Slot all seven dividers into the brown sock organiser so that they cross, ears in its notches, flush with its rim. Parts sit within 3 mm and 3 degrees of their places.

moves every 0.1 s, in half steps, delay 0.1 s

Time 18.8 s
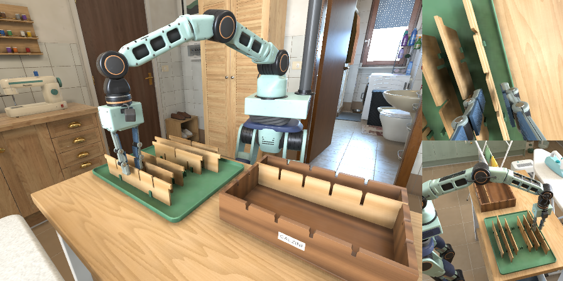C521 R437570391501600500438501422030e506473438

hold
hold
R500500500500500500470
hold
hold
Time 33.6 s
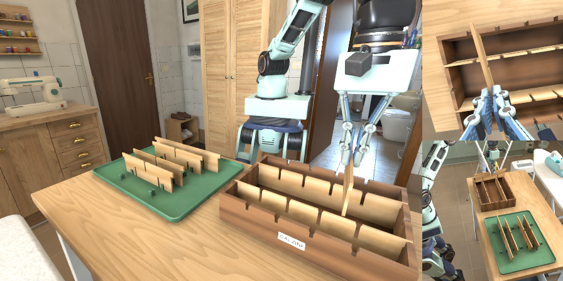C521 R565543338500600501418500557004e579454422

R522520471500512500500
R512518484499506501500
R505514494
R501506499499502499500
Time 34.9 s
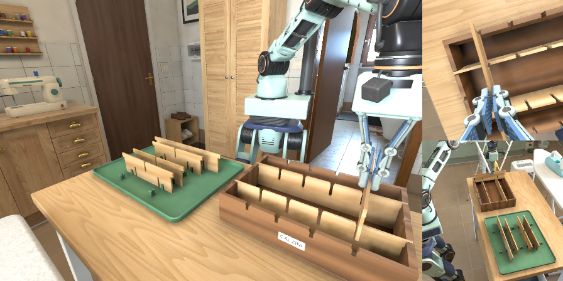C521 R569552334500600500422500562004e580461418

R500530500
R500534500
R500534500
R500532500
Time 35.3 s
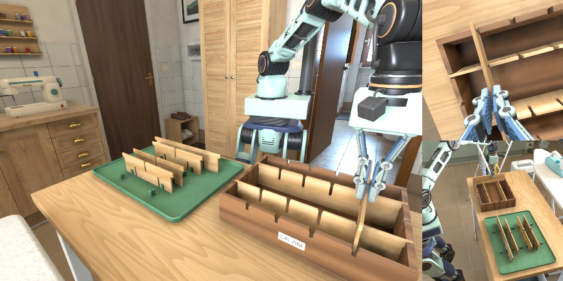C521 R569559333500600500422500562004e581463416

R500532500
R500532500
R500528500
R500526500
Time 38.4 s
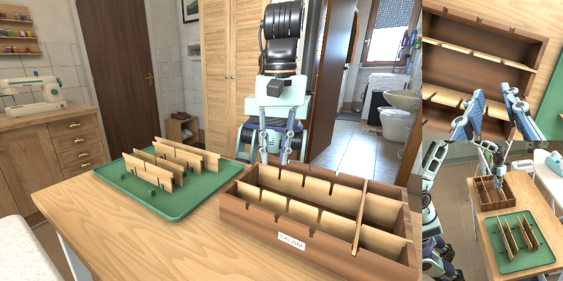C521 R530552368500600500400500505030e560436437

R416500572500464500500
R418498571501462501500e464484530
R419498572501462501500
R418500574501462501500
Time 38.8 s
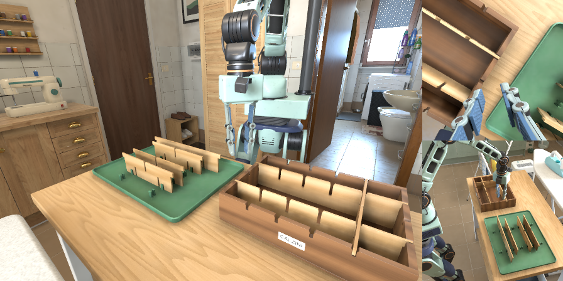C521 R511552384500600500403500477030e551432445

R416500572501464501500
R418500574501464501500
R418502574500462500500
R418502574500462500500
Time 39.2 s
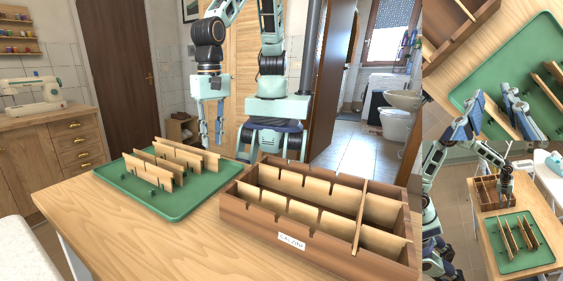C521 R493552400500600500413500451030e541430452

R422506569501466501500
R429508562501468501500
R440512553500472500500
R448516544500476500500
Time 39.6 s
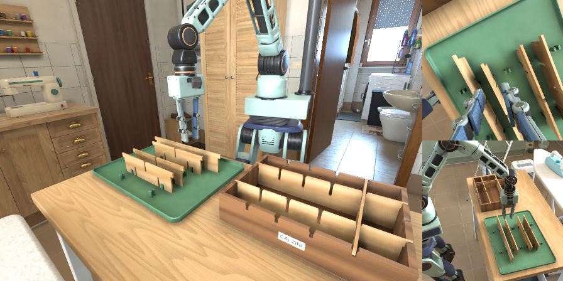C521 R477553414500600500429500430030e531431457

R460518534501484501500e477510501
R474520522501488501500
R486518512
R493514507
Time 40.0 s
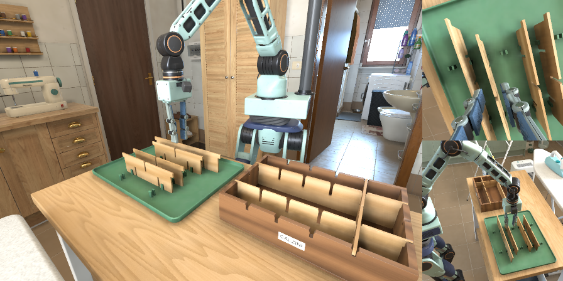C521 R469557421500600500438500422030e527433457

R499508501
hold
hold
hold
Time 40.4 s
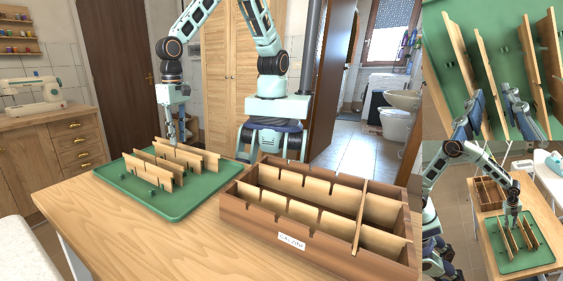C521 R469559421500600500437500422030e526434457

R500510500500498500500
R499524501
R499538501
R501546501
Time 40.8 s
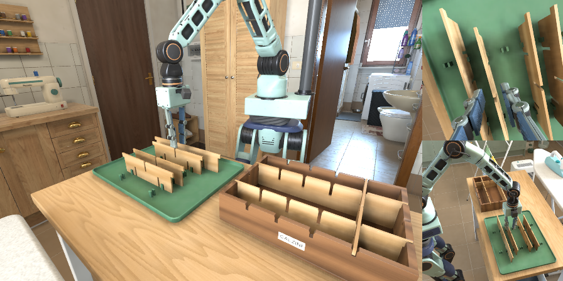C521 R468564422500600500438501421030e524436456

R501540501
R500530500
R500514500
R500504500
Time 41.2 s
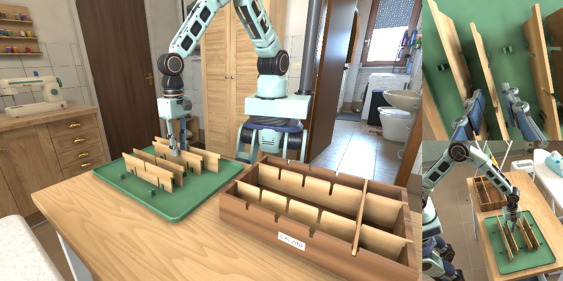C521 R469570422500600500438501421030e522439454

hold
R500500500500500500470
hold
hold
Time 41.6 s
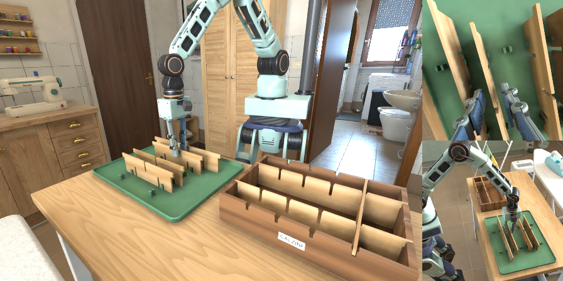C521 R469570422500600500438501421018e522439454

hold
hold
hold
hold
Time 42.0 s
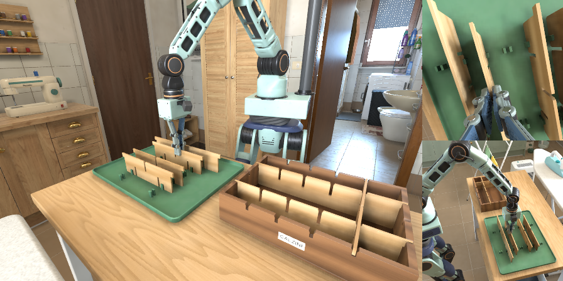C521 R469570422500600500438501421004e522439454

hold
R499486499
R499470499
R500444500
R503422497
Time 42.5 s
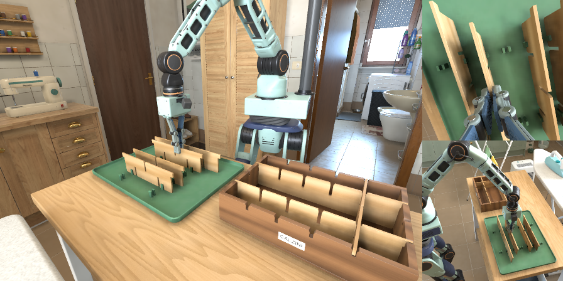C521 R468566422500600501438501421004e524436456

R512410490500506500500
R526410478500514500500
R547428459500524500500
R563448444501532499500
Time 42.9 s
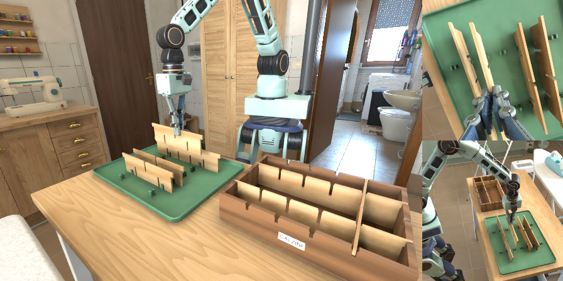C521 R472547418499600500432499426004e534428460

R570470437501536499500
R571482435500536497500
R571490435499536499500e539500476
R570494437500536500500
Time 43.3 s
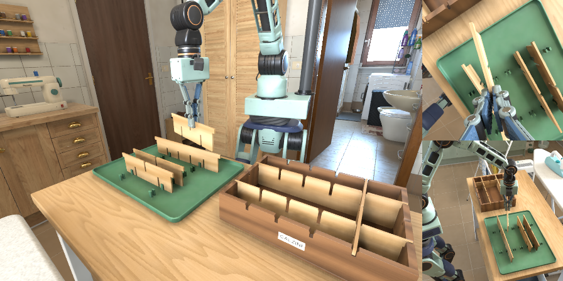C521 R488540404500600500415500447004e543427456

R571498435500536500500
R571500435499538499500
R571502438499538499500
R574500435499536499500
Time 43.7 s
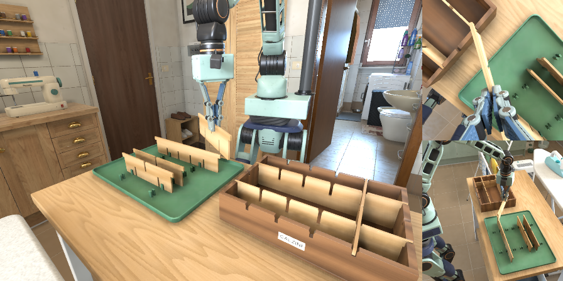C521 R504540390500600500404500473004e551428451

R573500434500536500500
R571500435500538500500
R571500435499538499500
R571500438499536499500
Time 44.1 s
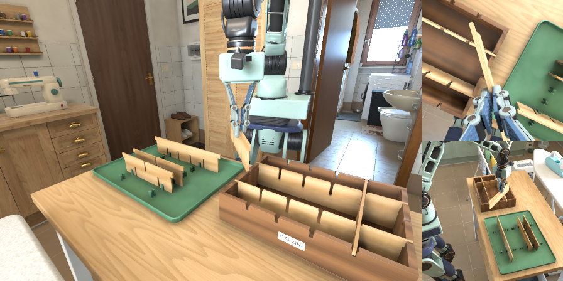C521 R519540376500600500400500501004e558431444

R570500437499536499500
R571500435500536500500
R573502436500536500500
R570504439499536499500e540530463
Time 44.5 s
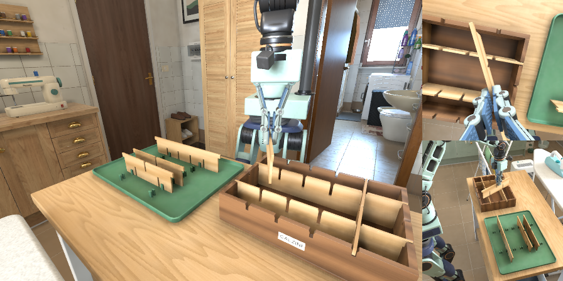C521 R535540362500600501404499529004e565436436

R566506441499534499500
R559510445499530499500
R552512453500528500500
R544514462500522500500
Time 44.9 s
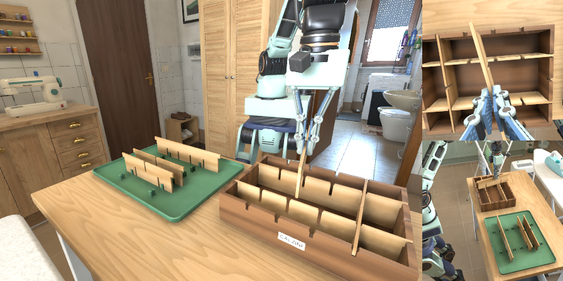C521 R549542350500600501414500552004e572444428

R534518469497516500500
R523520478497512500500
R512518490499508499500
R504512496
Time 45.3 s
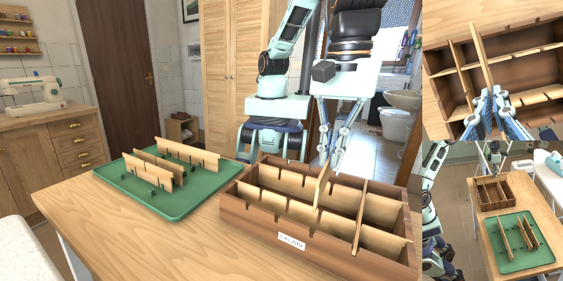C521 R556546344500600500421500562004e575449425

R501506499
R500502500500500500500
hold
hold
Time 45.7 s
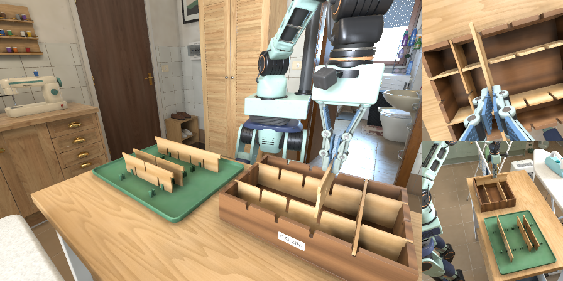C521 R556547344500600500422500562004e575449425

R500506500
R500512500
R500520500
R500524500
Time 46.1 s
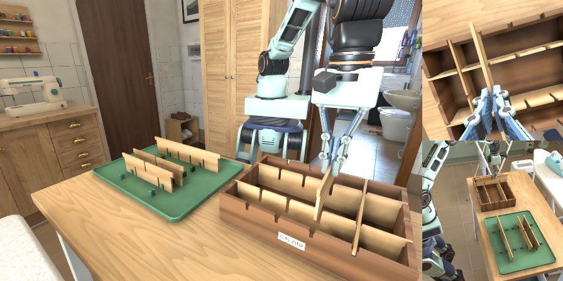C521 R556550344500600500422500562004e575450424

R500526500
R500526500
R501532501
R501534501
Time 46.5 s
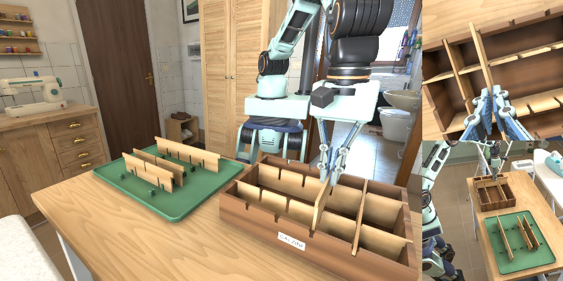C521 R556556344500600500422500562004e575452422

R500534500
R500530500
R500532500
R500532500
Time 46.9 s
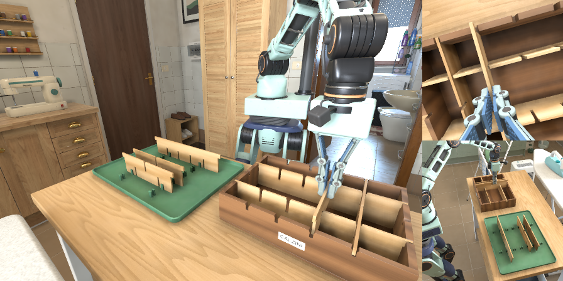C521 R556563344500600500422500562004e575455420

R500528500
R500524500
R500520500
R500514500
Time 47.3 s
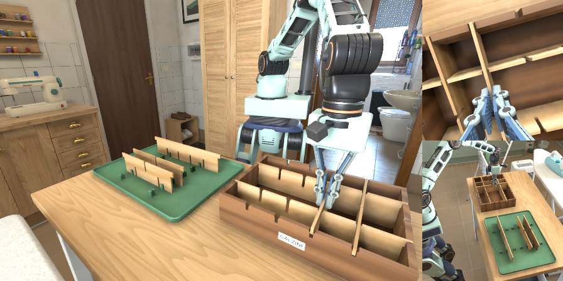C521 R556569343500600500422500562004e575458419

hold
R500502500
R500502500501500501500
hold
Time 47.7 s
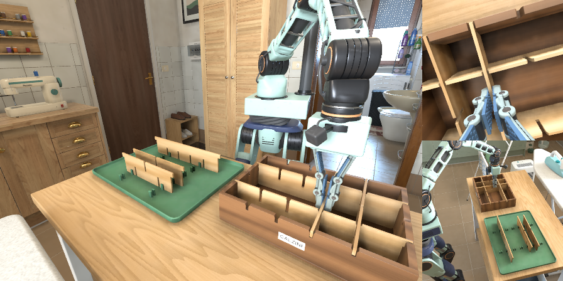C521 R556570343500600500422500562004e575458418

hold
R499502501500500500524
hold
hold
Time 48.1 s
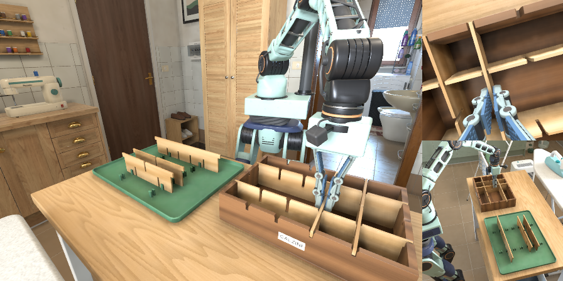C521 R556570344500600500422500562016e575458418

hold
hold
hold
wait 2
R500488500
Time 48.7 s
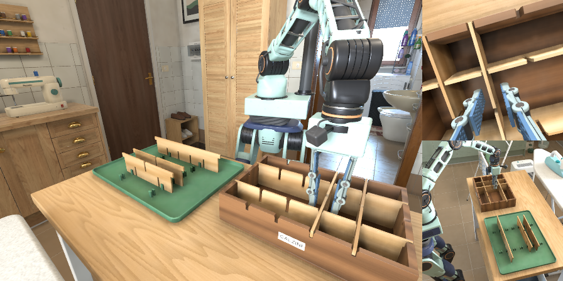C521 R556570344500600500422500562030e575458418

R499470501
R492446506500496500500
R478432515500490500500
R452438529500478500500
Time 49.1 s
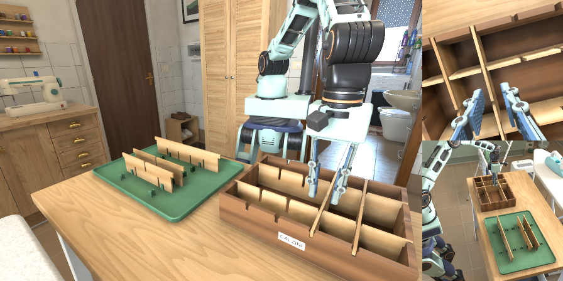C521 R554560345500600500419500559030e574452422

R428454542500468500500
R418472550501464499500
R414482551501464499500e460470526
R416490550500464500500e461476524
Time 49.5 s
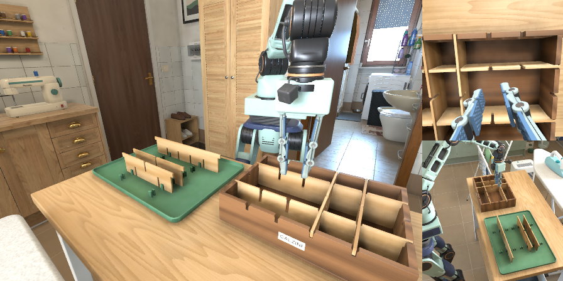C521 R537552355500600500407500537030e565443429

R417496551501462501500
R416498553501462501500
R414500551500462500500
R416500550500462500500
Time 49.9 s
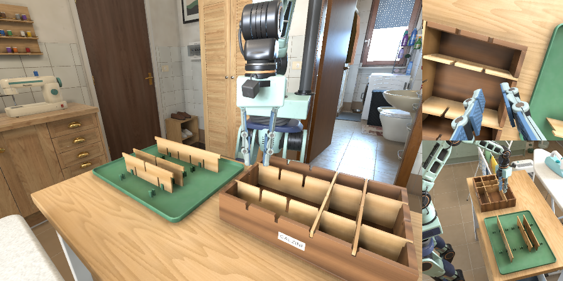C521 R519552366500600500400500509030e554439434

R418500550501464501500
R417500551501464501500
R417500551500462500500
R414500551500462500500
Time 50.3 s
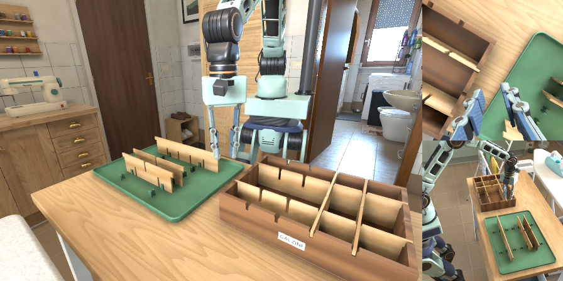C521 R500552377500600500402500480030e544438439

R417500551500464500500
R417500551501462501500
R417500551501462501500
R417502551499464501500
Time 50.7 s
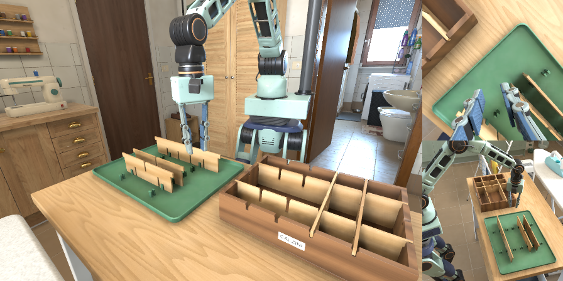C521 R482552388500600500412500453030e533438444

R417504551499464501500
R423506548500466500500e458514516
R429510541500468500500
R439512536500472500500
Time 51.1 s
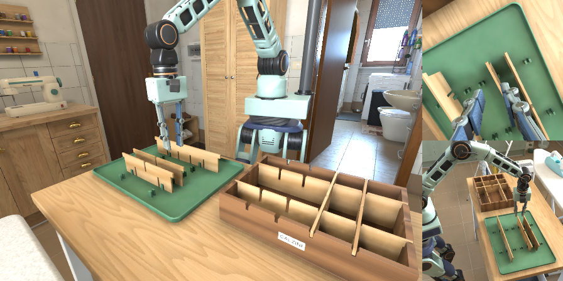C521 R465553399501600500427500432030e523441449

R449514532501478501500
R461518524500482503500
R474522517499488501500
R483518509499494501500
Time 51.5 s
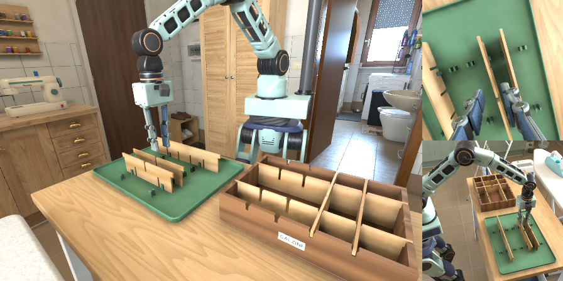C521 R456557404500600500437500422030e517445451

R493512505500498500500
R499506501
hold
hold
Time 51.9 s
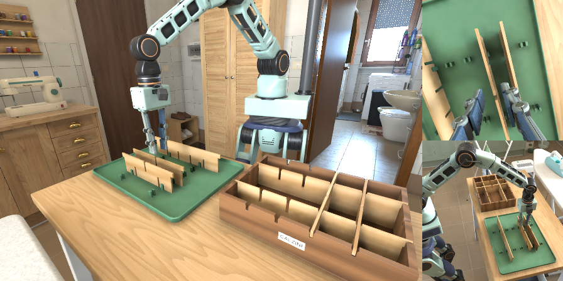C521 R455559405500600500438500422030e516446451

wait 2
R500512500
R499524499
R499538499
R500546500
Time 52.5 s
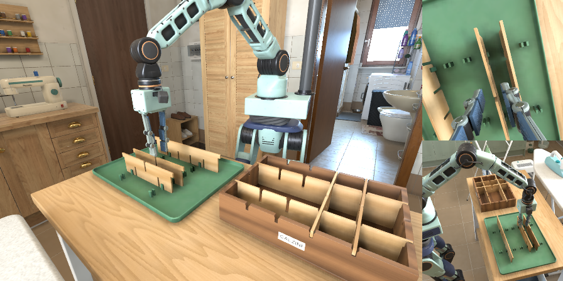C521 R455562405500600500438500422030e514448450

R500540500
R500528500
R500514500
hold
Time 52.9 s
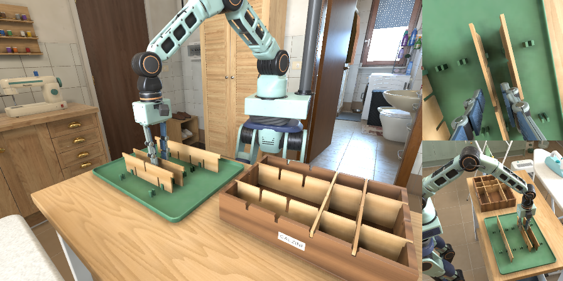C521 R455570405500600500438500422030e513451448

hold
R500500500500500500470
hold
hold
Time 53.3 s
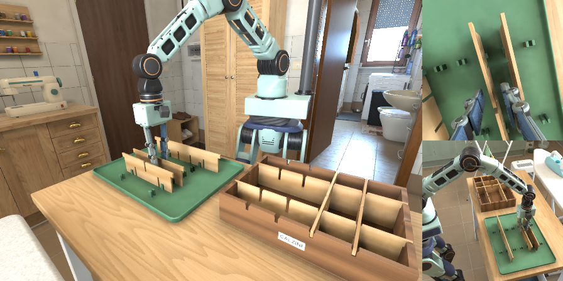C521 R455570405500600500438500422024e513451448

hold
hold
hold
hold
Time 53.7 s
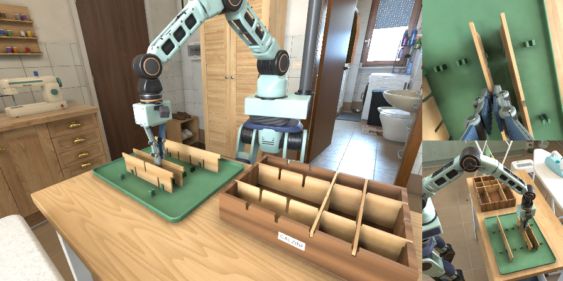C521 R455570405500600500438500422004e513451448

hold
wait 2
R500488500
R500470500
R500444500
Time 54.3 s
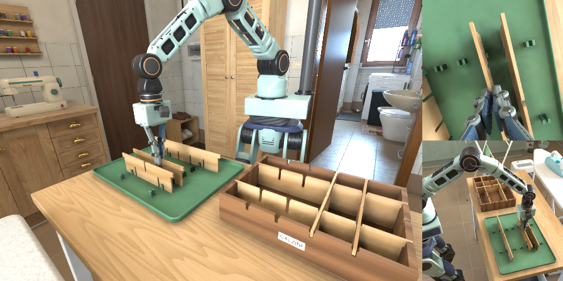C521 R455569405500600500438500422004e513450449

R503424497
R514410491501506499500
R529408483501514499500
R548426471500524500500
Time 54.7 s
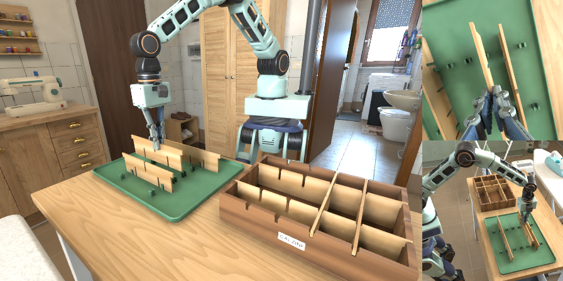C521 R457552403500600500435500424004e520441452

R565450462500532500500
R571470459501536499500
R572482458501536499500
R572490458501536499500
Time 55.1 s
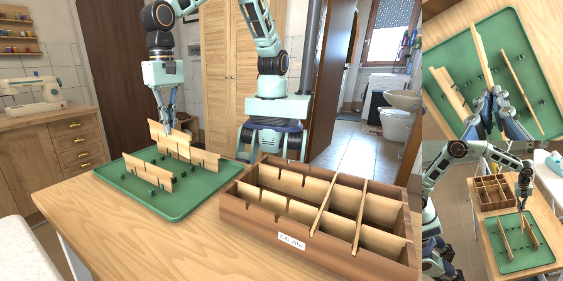C521 R471541395500600500419500442004e530436450

R572492458500538500500e546490480
R572496458500538500500e546492480
R572498458501536499500e542496481
R571500459501534499500
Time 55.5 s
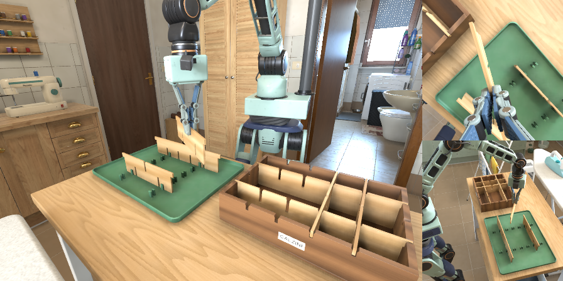C521 R487540386500600500406500467004e540434446

R572500458499536499500
R571500459499536499500
R572500458500536500500
R573500456500538500500
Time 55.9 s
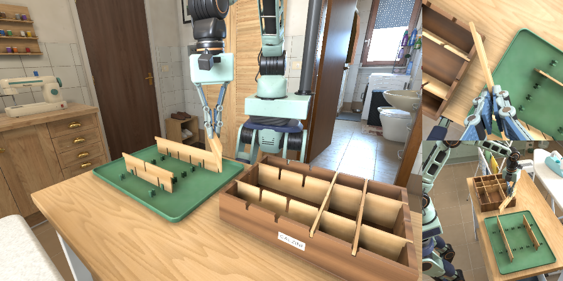C521 R502540377500600500400500494004e548434443

R573500456500538500500
R571500459500536500500
R571502459499536499500
R571502459499536499500
